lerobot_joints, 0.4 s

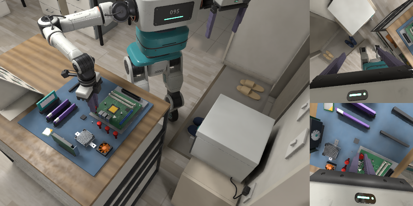R joints 31 88 -28 109 -91 93 148, 366 -467 70, 1 0 -100, -79 61 -1, 18. L joints 129 35 -86 103 128 -107 74, 346 136 327, 0 0 -100, 0 -100 0, 128. Torso joints 355. Base. Camera 1029 -497 903, -56 28 -78, 38 92 6
{"right_j1.pos": 30.5, "right_j2.pos": 88.1, "right_j3.pos": -27.6, "right_j4.pos": 109.1, "right_j5.pos": -90.7, "right_j6.pos": 92.9, "right_j7.pos": 147.7, "right_grip.pos": 14, "left_j1.pos": 128.8, "left_j2.pos": 35.5, "left_j3.pos": -86.1, "left_j4.pos": 102.8, "left_j5.pos": 128.1, "left_j6.pos": -107.0, "left_j7.pos": 74.4, "left_grip.pos": 100, "t1.pos": 355.3, "forward.pos": 0.0, "left.pos": 0.0, "turn_left.pos": 0.0}

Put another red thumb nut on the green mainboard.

{"right_j1.pos": 30.5, "right_j2.pos": 88.1, "right_j3.pos": -27.6, "right_j4.pos": 109.1, "right_j5.pos": -90.7, "right_j6.pos": 92.9, "right_j7.pos": 147.9, "right_grip.pos": 22, "left_j1.pos": 128.8, "left_j2.pos": 35.5, "left_j3.pos": -86.1, "left_j4.pos": 102.8, "left_j5.pos": 128.1, "left_j6.pos": -107.0, "left_j7.pos": 74.3, "left_grip.pos": 100, "t1.pos": 355.3, "forward.pos": 0.0, "left.pos": 0.0, "turn_left.pos": 0.0}
